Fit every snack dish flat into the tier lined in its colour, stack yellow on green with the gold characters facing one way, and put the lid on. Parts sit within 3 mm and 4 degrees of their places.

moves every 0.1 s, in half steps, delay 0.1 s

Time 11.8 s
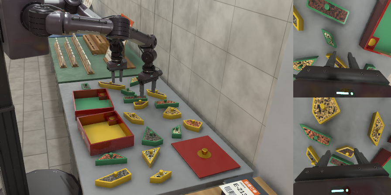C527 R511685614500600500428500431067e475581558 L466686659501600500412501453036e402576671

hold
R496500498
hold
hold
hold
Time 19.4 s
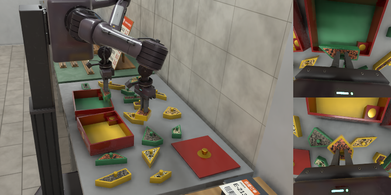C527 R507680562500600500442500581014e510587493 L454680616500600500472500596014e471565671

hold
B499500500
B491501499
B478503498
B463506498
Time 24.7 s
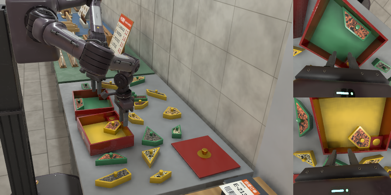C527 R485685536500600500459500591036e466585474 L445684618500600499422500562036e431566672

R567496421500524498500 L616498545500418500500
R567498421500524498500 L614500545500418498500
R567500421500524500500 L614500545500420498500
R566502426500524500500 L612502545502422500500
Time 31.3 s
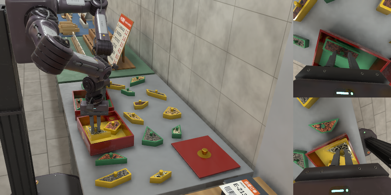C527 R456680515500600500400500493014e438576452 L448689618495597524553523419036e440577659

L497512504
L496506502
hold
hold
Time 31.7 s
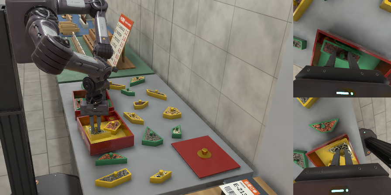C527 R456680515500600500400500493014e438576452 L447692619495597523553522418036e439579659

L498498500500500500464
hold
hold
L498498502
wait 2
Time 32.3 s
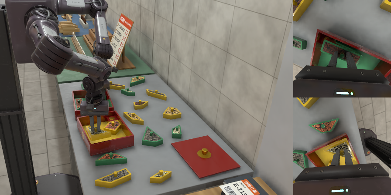C527 R456680515500600500400500493014e438576452 L447692619495597523553522418020e439579659

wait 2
L498498500
L498488500
L498472500
L498454502
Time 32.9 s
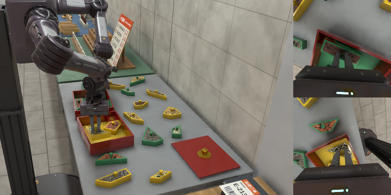C527 R456680515500600500400500493014e438576452 L448691619495597523553522418014e439578659

L494440501
L487440495496498498500
L476452487492498499500e488466522
L459478477486496498500
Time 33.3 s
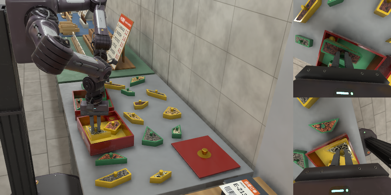C527 R456680515500600500400500493014e438576452 L447680619496597522554521418014e438571663

L443500464479494496500
L439512463477496495500
L446512466477496495500
L461510476483496496500
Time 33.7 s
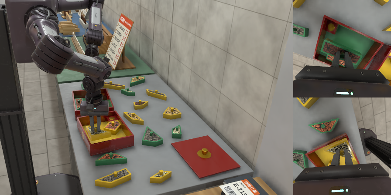C527 R456680515500600500400500493014e438576452 L436678612498600508557508418014e434572669

L478506488492498499500
L489502495
L496500498498500500500
hold
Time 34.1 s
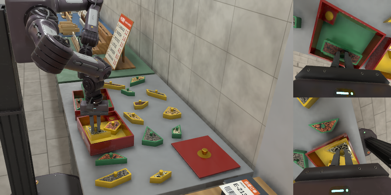C527 R456680515500600500400500493014e438576452 L431680608499600500558501419014e432575673

hold
hold
hold
R498502504500498500500 L498502502502500498500
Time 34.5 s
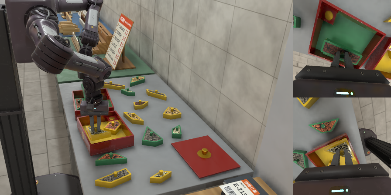C527 R456680515500600500400500493014e438576452 L431680608500600500558500419014e431575673

R499506506 L498506502
R499508506 L496510502
R498512504 L498512502
R496516502 L498516502
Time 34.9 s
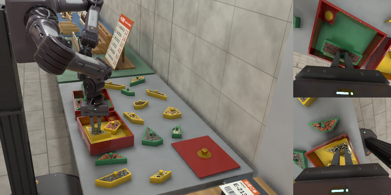C527 R456682516500600500400500492014e440576453 L431682608500600501558500419014e432576672

R496518500 L496518502
R498518500 L496520500
R498518500 L498520500
R498520500 L498520500
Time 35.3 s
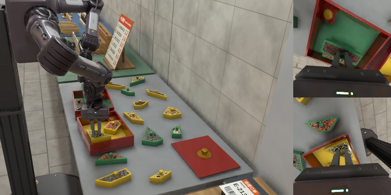C527 R456686516500600500400500492014e441578454 L431686609500600501558500419014e432579672

R498520500 L496518500
R498518500 L496518502e503508492
R496518500 L496520500
R496520498 L496520500
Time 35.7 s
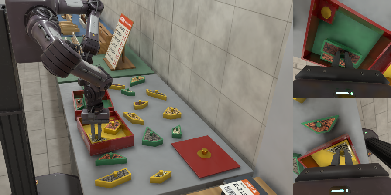C527 R456691516500600500400500492014e443579455 L431691609500600501558500419014e432582671

R496520498 L496520500
R496516500 L496516500
R498510500500500500500 L496512500
R498504500
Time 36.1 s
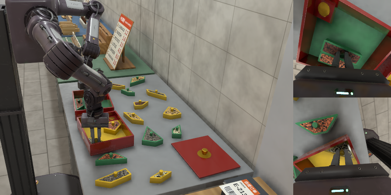C527 R456695516500600500400500492014e445581456 L430695608500600500558500419014e432585670

L498500502
R498500502
hold
R498500502500500500510 L498500500500500500510
R498500500500500500508 L498500500500500500508
hold
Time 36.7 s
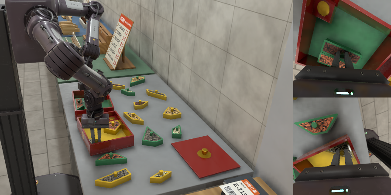C527 R456696516500600500400500492014e445582456 L430696608500600500558500419014e432585670

hold
hold
hold
R498496502 L496496502
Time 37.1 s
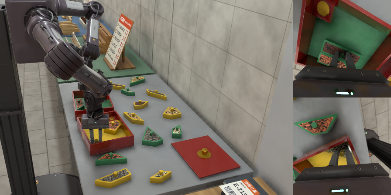C527 R456696516500600500400500492022e445582456 L430696608500600500558500419022e432585670

R498480502 L496482502
R498464500 L498466502
R500454496 L502454504500498500500
R503450490500500500514 L509450511500496500514
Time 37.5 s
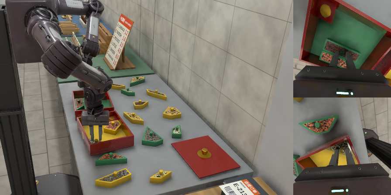C527 R456691516500600500400500492022e443580455 L430691609500600500558500419022e432583671

R513464472500496500500 L528466529500488500500
R523484453500494500500 L548484551500480500500e474472535
R531494438500494500500 L566492567500476500500e470472538
R538494427500492500500 L578494575500472500500
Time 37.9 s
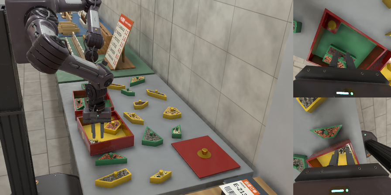C527 R460685508500600500401500489025e435575451 L439685617500600500567500426022e428576677

R539496425500492500500 L578496577500470500500
R537498423500492500500 L578498579500470500500
R537498423500492498500e477496493 L580498579500470498500
R539500425500492498500e485502496 L580500577500470498500
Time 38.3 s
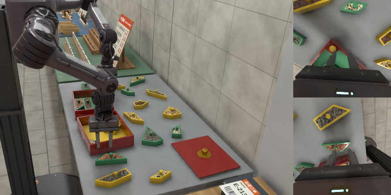C527 R469684490499600500402500483036e427571449 L457684634500600500582500443036e422573683

R537502425500492500500e494502499 L578502577500470500500
R535502425500492500500 L576502576500470500500
R532504434500494500500 L567504569500474500500e516506486
R528504446498494498500 L555504558500478498500e518506486
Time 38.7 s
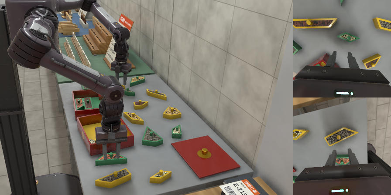C527 R478685474499600501403500477036e424570448 L474685650500600500593500463036e421574684

R516504466 L537504538500486498500e516504486
R506502483500498500500 L517504520500494498500e511504491
R501500494 L505502509502498498500e505508495
L500500504502498500500e505506493
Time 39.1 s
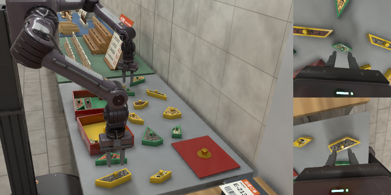C527 R481686467499600501403500474036e425570448 L482686658500600500596500472036e424574681

Re504504500
hold
hold
hold
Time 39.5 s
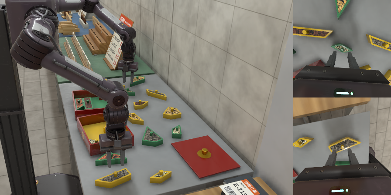C527 R481686467500600501403500474036e425571448 L482686658500600501596500473036e424575681

hold
hold
R496498502 L494498501
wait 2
L498500502
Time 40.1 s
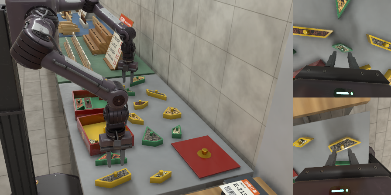C527 R481686467500600500403500474036e425571448 L482686658500600501596500473036e424575681

hold
R496504500 L498504500
R496514500 L498514500
R498524500498500498500 L498526500498500500500
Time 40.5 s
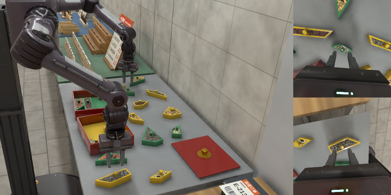C527 R481687467499600500403500474036e425571448 L482687658500600501596500473036e424575681

R498534500 L498536500
R496536500 L498538500
R498532502 L498534500
R498526500 L496528500
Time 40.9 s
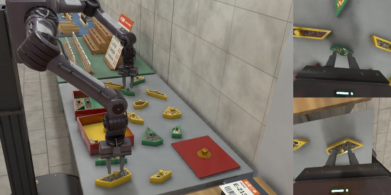C527 R481695467500600500403500474036e430573449 L482695658499600500596500473036e425580679

R496518500 L496518500
R498508502500500500464 L496510502500500498464
L498502502
R496498500
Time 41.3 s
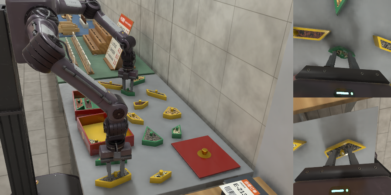C527 R481699467500600500403500474036e433574450 L482698658500600500596500472036e426583678

hold
hold
hold
R498490500 L498492500
R498476500 L498478500
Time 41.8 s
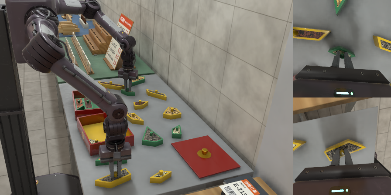C527 R481699467500600500403500474014e432574450 L482698658500600500596500472014e426583678

R498458502 L498458502
R498436502 L496438502e499458508
R497428506500504500500 L491428495500504500500e495454511
R496430517500512500500 L482430486500508500500
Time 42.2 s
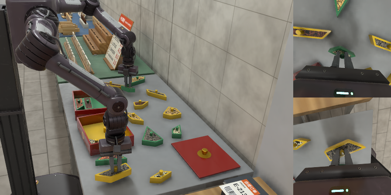C527 R481690467500600500403500474014e427571449 L482690658501600500596499472014e424577681

R498448534500524500500 L468450468500520502500
R501474558500542500500 L451474443500534502500
R501490576500554500500 L437490425500542500500
R500494585500560500500 L428496416500548500500
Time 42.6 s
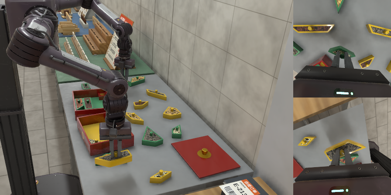C527 R481679474500600500400500494014e424570448 L475679650500600500591500458014e422570683

R501494589500564500500 L423496413498550500500e511488489
R499496589502564500500 L423496413498550500500
R499496589502564500500 L423496413500550500500
R501498589500566500500 L423498411500550500500
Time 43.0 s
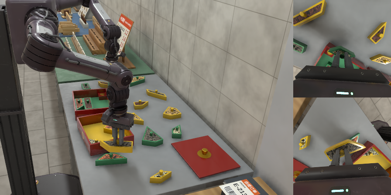C527 R482679494500600500408500540014e433574450 L459678631500600500569500427014e423568682

R501500589500564500500e571518534 L423500413500550500500
R501500591502564500500e571512538 L425500414500550500500
R501500589502566500500e570516546 L423502413498550500500
R498500587500564500500 L423504413498550500500
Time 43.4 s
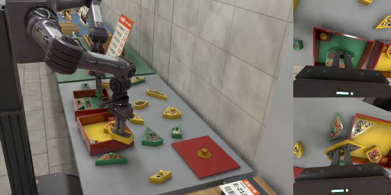C527 R482679513500600500438500579014e447578457 L443678611501600500536500407014e432569672

R498502583500560500500 L428502420500546500500
R498504571500552500500 L437504431500540500500
R498504553502540500500 L454504449500530500500
R498502532502524500500 L470504469498518500500
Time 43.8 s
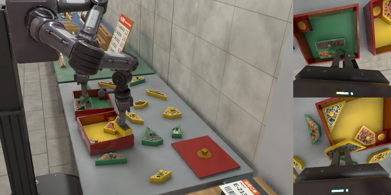C527 R483680531500600500479500598014e460582467 L428679593500600500501500400014e441573656

R498500516500512500500 L484502486498508500500
hold
R498498502 L498500500
L498500500
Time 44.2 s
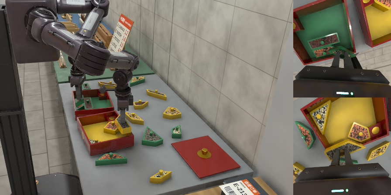C527 R483680535500600500491500600014e463584470 L424680589500600499492499400014e443575651

hold
hold
R496500500 L498502500502502500500
R496504502 L500506500504502500500
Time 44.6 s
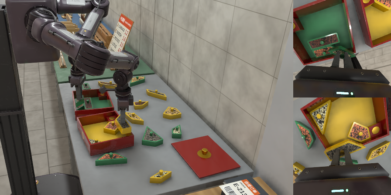C527 R483681535500600500491500600014e463584470 L424680588500600499493499400014e443575651

R496508502 L500510500
R498512500 L500514502
R498516500 L498518502e502504496
R498518502 L496520500
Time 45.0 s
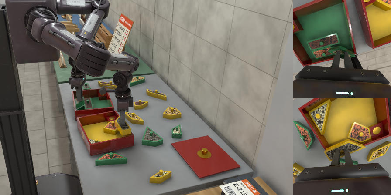C527 R483683535500600500491500600014e463585471 L424682588500600501492501400014e443577649

R500518500 L496520498
R500518498 L496520500
R498518500500502498500 L496520500
R498518500 L498518500
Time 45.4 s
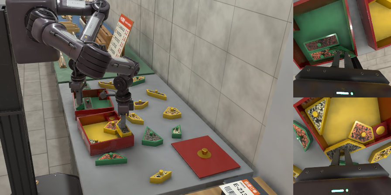C527 R483687535500600500491500600014e464586472 L424687588500600501492501400014e444579647

R498520502500500500500 L498520502
R498520502 L496520502
R496520500 L497520504
R496518500 L496520502
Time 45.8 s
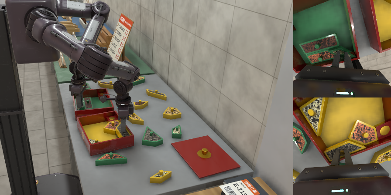C527 R483692535500600500491500600014e464589473 L424692588500600501492501400014e444582647

R498514502 L498518502
R498510502 L498512502
R498506500
L496500500
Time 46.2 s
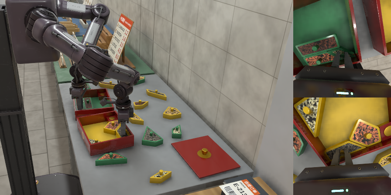C527 R483696535500600500491500600014e465590474 L424696589500600501492501400014e443585647

hold
L498500500
R496500500500500500510 L498500500500500500510
R496500500500500500508 L498500500500500500509
hold
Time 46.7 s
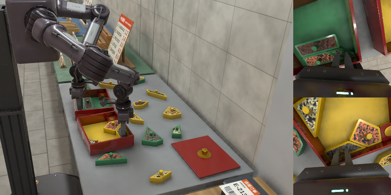C527 R483696535500600500491500600014e464590474 L424696589500600501492501400014e443585647

hold
hold
hold
R498494502 L498496502
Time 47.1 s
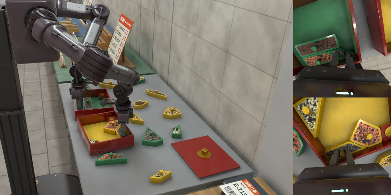C527 R483697535500600500491500600022e464590474 L424696589500600501492501400023e443585647

R498480502e504488502 L498482500
R498464502 L498466500
R499452506500496500500 L497454506
R500450516500488500514 L496452517500496500513
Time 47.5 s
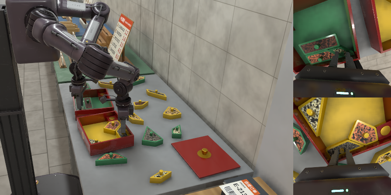C527 R483691536500600500491500600022e464588473 L424691589500600501492501400023e443583647

R507466543498468500500 L493466543500490500500
R515484571498446500500 L490484572500486500500
R519492594500428500500 L491494596500480500500
R521494608500418500500e554502596 L491494606500476500500
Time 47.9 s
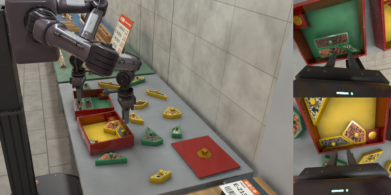C527 R486685547500600500461500592035e470587479 L423685600500600501500501400036e440576658

R521494612498416498500e551498609 L487494608500476500500e415488617
R521494608500416498500e539498610 L485496607500478498500e384514627
R519496609500414500500e529496611 L485498607500476500500e357528620
R521496610500414500500e522492616 L487498608500476500500e337524600
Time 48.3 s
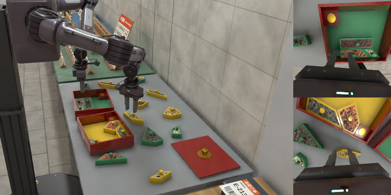C527 R491685571500600499413500549036e480587501 L421684624500600500518500402036e421575684

R521500610500414500500e512490619 L487500610502476500500e336518574
R523502608500414500500 L487500610502476500500e344510547
R523502606500416498500 L487502608502476500500e360502527
R523502604502418498500 L487502606502476500500e382494510
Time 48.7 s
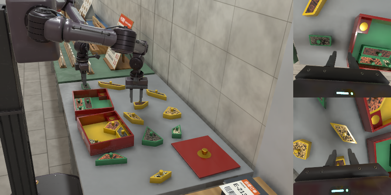C527 R497685596500600499401500485036e483585528 L418684649500600500536500407036e385579701

R521502592502424500500 L489504592500478500500e412490503
R517504575502438500500 L493504575500482500500e443492497
R510506547500458500500 L496502549502488500500e469496498
R507504523500478500500 L497502525
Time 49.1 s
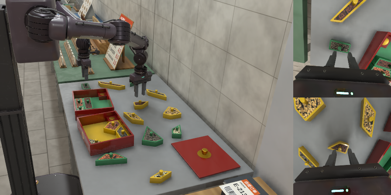C527 R501686616500600499422499438036e477584552 L416685668500600500550500413036e364577702

R503500508502490498500 L499500508502498500500
hold
hold
hold
